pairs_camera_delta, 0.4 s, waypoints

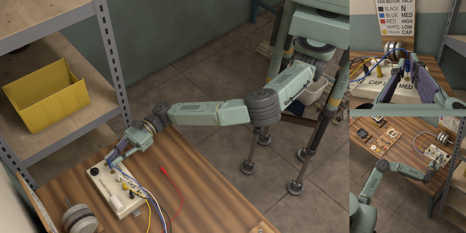R -205 146 1124, -69 63 -37, -72 -51 47, 11. Camera 1042, -4 -64 -77

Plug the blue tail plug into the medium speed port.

position x=+0 y=+6 z=+5 grip=-11
